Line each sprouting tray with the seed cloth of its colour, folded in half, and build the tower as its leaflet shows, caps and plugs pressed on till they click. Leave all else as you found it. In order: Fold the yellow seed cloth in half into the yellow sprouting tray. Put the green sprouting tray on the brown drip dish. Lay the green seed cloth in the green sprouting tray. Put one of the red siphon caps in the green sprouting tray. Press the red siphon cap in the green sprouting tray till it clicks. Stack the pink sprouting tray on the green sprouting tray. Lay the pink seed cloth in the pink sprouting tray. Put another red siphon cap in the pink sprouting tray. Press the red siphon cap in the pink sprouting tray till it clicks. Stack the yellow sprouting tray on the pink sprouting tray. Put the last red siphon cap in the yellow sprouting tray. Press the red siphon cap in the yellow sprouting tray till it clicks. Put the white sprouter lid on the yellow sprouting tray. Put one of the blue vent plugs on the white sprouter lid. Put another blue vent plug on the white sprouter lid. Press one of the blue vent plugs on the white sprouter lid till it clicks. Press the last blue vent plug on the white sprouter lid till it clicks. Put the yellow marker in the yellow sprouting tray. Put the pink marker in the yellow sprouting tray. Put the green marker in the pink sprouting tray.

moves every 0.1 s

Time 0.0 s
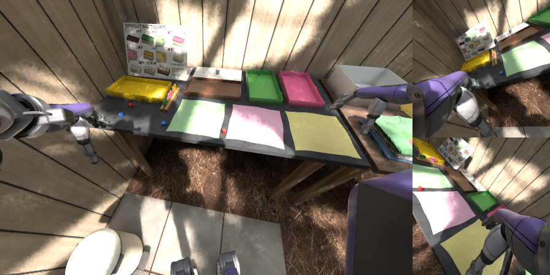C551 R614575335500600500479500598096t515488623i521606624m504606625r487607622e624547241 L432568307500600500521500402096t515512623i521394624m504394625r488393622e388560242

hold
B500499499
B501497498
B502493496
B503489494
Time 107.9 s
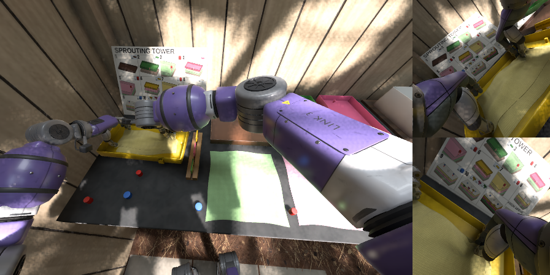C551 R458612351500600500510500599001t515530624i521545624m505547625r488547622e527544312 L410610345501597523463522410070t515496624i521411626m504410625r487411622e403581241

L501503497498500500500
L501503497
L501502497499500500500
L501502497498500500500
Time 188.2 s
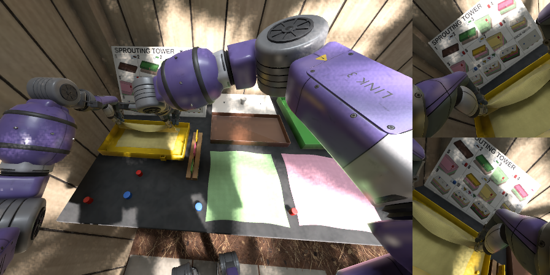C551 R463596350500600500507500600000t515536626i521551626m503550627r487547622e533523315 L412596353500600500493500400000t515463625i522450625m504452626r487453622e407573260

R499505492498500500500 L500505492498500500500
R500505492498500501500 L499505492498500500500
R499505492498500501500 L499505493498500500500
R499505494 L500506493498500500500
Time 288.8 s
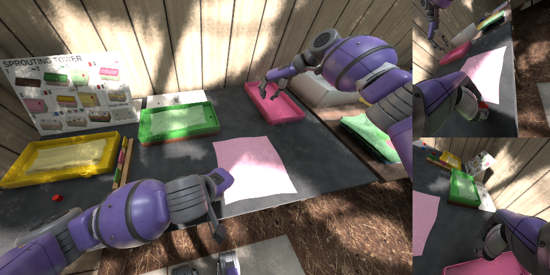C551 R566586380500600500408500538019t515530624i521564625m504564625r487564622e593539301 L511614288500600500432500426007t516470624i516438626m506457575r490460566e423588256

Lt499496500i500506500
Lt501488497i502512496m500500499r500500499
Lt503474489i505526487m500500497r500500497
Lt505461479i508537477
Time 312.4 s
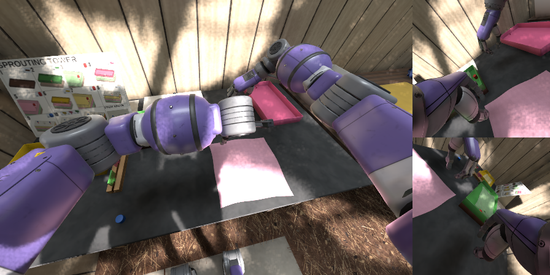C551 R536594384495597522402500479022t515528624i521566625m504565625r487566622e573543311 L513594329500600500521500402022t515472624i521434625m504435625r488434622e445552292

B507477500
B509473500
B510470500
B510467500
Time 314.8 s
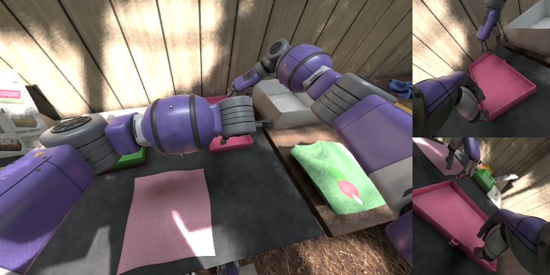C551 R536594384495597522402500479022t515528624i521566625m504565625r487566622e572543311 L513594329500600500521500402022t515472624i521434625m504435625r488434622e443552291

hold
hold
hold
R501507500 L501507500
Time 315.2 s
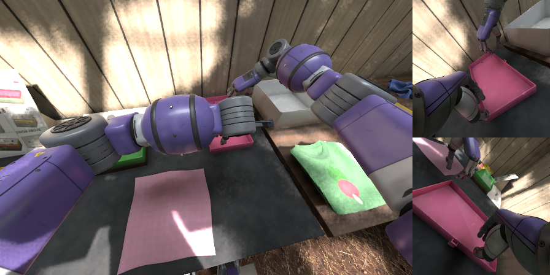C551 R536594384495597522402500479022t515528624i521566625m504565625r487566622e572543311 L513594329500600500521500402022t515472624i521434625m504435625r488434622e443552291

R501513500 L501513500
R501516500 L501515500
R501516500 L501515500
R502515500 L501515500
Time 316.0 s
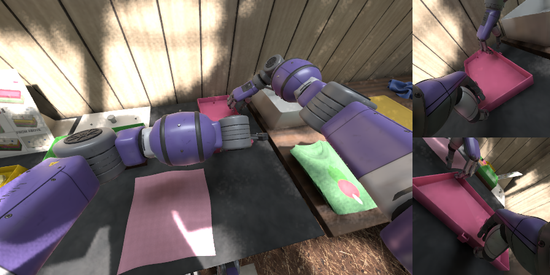C551 R537606384495597522402500479022t515528624i521566625m504565625r487566622e568547311 L513606329500600500521500402022t515472624i521434625m504435625r488434622e444558289

R500511500 L500511500
R500512500 L500512499e500502499
R500511500 L500511500
R499507500
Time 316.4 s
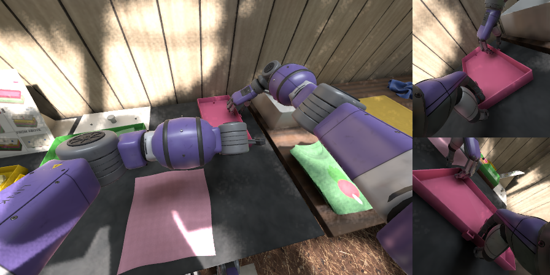C551 R537611384495597522402500479022t515528624i521566625m504565625r487566622e564549311 L513611329500600500521500402022t515472624i521434625m504435625r488434622e444560288

L500502500
Lr499501500
hold
Rt500502500i500499500m500498500r500497500 Lt500497500i500502500m500503500r500503500
Rt500504500i500496500m500496500r500494500 Lt500495500i500504500m500505500r500506500
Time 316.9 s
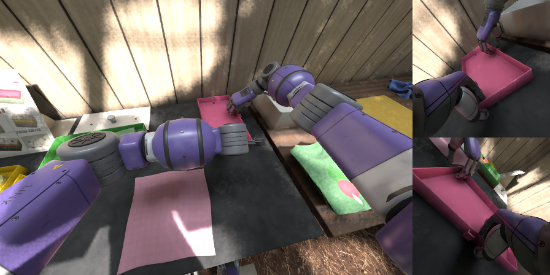C551 R537612384495597522402500479021t515529624i521565625m504564625r487565622e563549312 L513611329500600500521500402020t515471625i521435625m504436626r487435622e444560288

Rm500496500 Lt500495500m500505500
Rt500503500i500496500m500496500r500494500 Lt500495500i500504500m500505500r500506500
Rt500503500i500496500m500496500r500494500 Lt500495500i500504500m500505500r500506500
Ri500496500m500496500r500494500 Lt500495500i500504500m500505500r500506500
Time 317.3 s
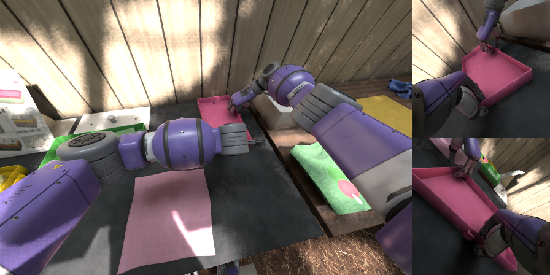C551 R537612384495597522402500479012t515533624i521561625m504560625r487558622e563549312 L513611329500600500521500402010t515465625i521440625m504442626r488441622e444560288

Rt500503500i500496500m500495500r500494500 Lt500495500i500504500m500506500r500506499
Rt500503500i500496500m500495500r500495500 Lt500499500i500504500m500506500r500506499
Rt500503500i500496500m500495500r500499499 Lt500500499i500504500
Rt500503500i500496500m500495500 Li500505500
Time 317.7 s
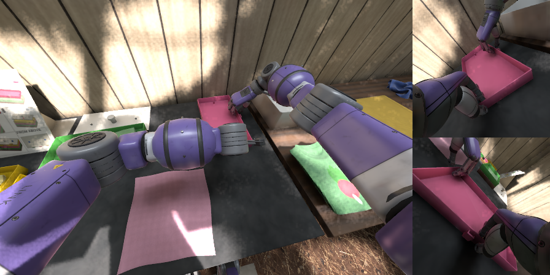C551 R536612384495597522402500479003t515537624i521555625m504554626r487554622e563549312 L514611329500600500520500402003t515464625i521445625m504448626r488448622e444560288

R501500500t500503500i500495500m500501500 Li500505500m500501499
Rt500504500i500497500m500501499 Lt501492498i500503499m500503498r500504500
Ri500501500m500501499 Lt502478492i499509495m500507496
Rt500505498i500495498m500497499 Lt504465483i499516491m501511494r501505498
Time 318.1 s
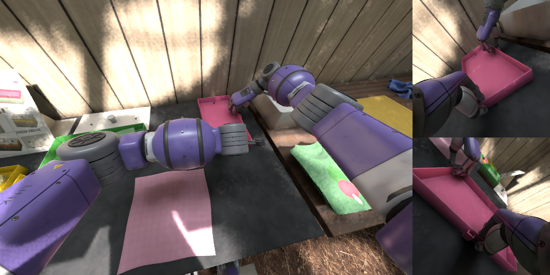C551 R537612384495597522402500479001t516539624i521555626m504555625r487555621e563549312 L513611329500600500520500402000t515462624i521449624m504449625r487448623e444560288

Rt502518492i499486494m501492497r501497499 Lt505463480i499518490m501512493r501508496
Rt504530484i498478490m501488495r501495498 Li500517491
Rt504534481i498476488m501488494r501495498
Lm500512494r502508496
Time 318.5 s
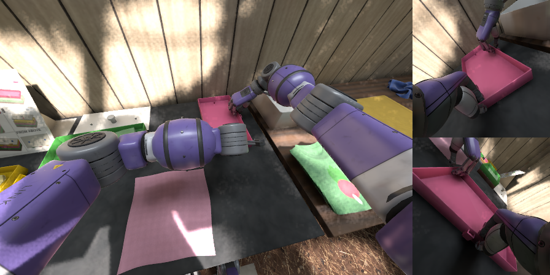C551 R537612384495597522402500479000t516541623i521552625m505553625r488553621e563549312 L513611329500600500520500402000t515461624i520449624m505449625r487449622e444560288

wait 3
L500500500
hold
hold
R500498500500501500500 L500498500
R500495501 L500495500
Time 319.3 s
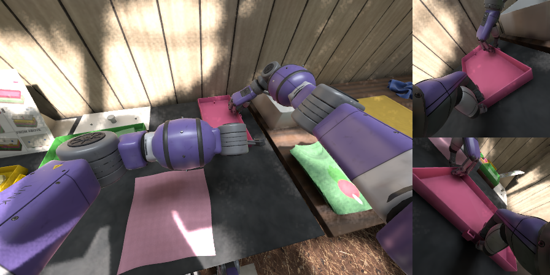C551 R537611384495597522402500479000t516541623i521552625m505553625r488553621e564549311 L513611329500600500520500402000t515461624i520449624m505449625r488449622e444560288

R500494501 L500493500
R500493500 L500493500
R500488500 L500489500t505465481i499516492
R500483500 L500484500
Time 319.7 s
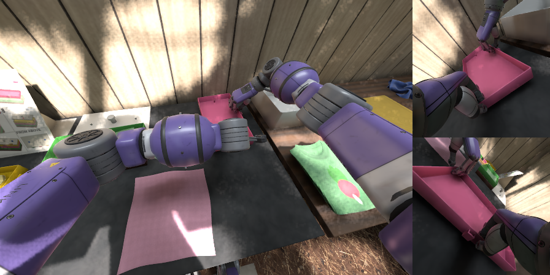C551 R537607384495597522402500480000t516541623i521552625m505553625r488553621e567548311 L513607329500600500520500402000t515461624i521449624m505449625r488449622e444558289

R500481500 L500482500
R500481500 L500481500
R500480500t505533481i498479489r501495498 L500480500i498515493r501509495
R500481500 L500482500e500489504
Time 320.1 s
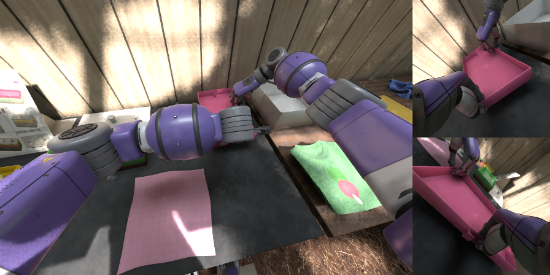C551 R536599384495597522402500479000t516541623i521552625m505553625r488553621e571546310 L513599329500600500520500402000t515461624i519449624m505449626r487449622e444555290

R500482500 L500482500e501488505
R501482500 L500481500i502516491r502510495
R501481500 L500482500
R500481500 L500483500
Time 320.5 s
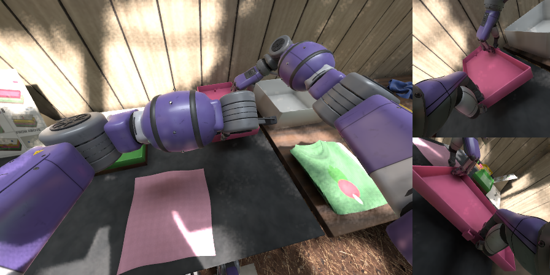C551 R537592384495597522402500480000t516541623i522552625m505553625r488553621e573543310 L514591329500600500520500402000t515461624i520449624m505449625r487449622e444551291

R500489500e503492501 L499489500t505465481i499515493
hold
Li498513494
hold
hold
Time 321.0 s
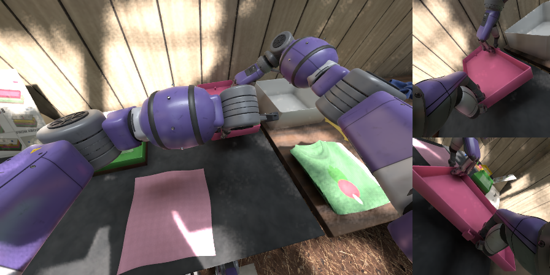C551 R537589384495597522402500480000t516541623i522552625m505553625r488553621e574541311 L513589329500600500520500402000t515461624i522449624m505449626r487449622e444550292

B500503500
Li498514493m500512493r503511494 B499508500
B499514500
B499520500
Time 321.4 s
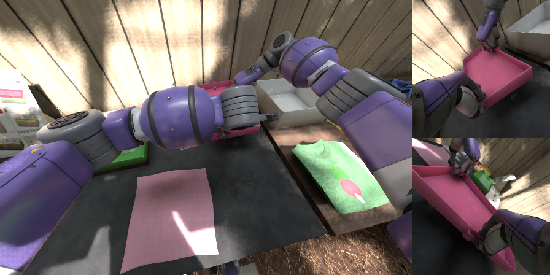C551 R537589384495597522402500480000t516541623i522552625m505553625r488553621e572541310 L513589329500600500520500402000t516461624i525450624m507449625r488449622e443550291

Li493511494m497513492r501509495 B499525500
B499528499
B498532499
Li498514493m500512493r501510494 B498534500
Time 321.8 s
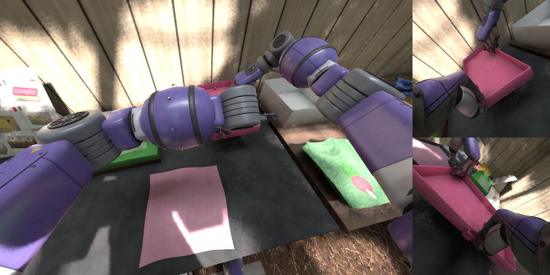C551 R537589384495597522402500479000t516541623i522552625m505553625r488553621e572541310 L513589329500600500520500402000t515461624i520449624m505449625r488449622e442550291

B498536500
B498536500
L500500500t506465481i503515493m501511494 B498534499
B498533499
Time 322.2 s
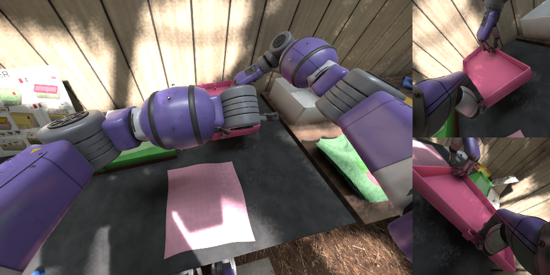C551 R537589384495597522402500480000t516541623i522552625m505553625r488553621e574541311 L513589329500600500520500402000t514461624i517449624m504449625r487449621e444550292

B499531500
B499529500
B499524500
B499519500
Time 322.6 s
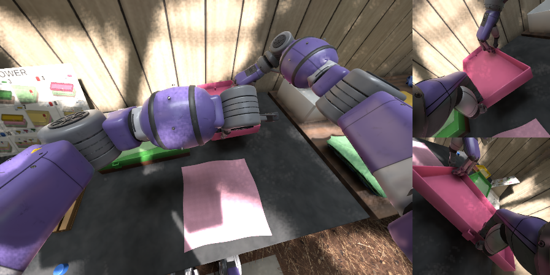C551 R537589384495597522402500480000t516541623i522552625m505553625r488553621e574541310 L514589329500600500520500402000t515461624i517449624m504449626r487449621e444550292

Rt505532482m500488493r500494497 B499514500
B499508499
hold
hold
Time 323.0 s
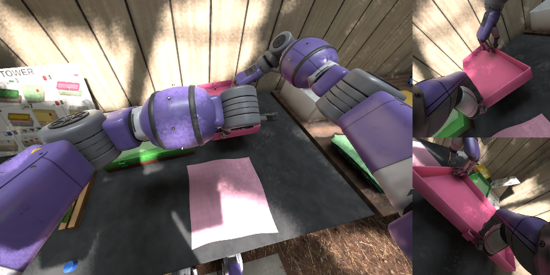C551 R537589384495597522402500479000t516541623i522552625m502552625r487553621e574541311 L514589329500600500520500402000t515461624i517449624m504449626r487449621e444550292

hold
hold
hold
R492499493501504500500 L486499496500503501500t505465481m501512493
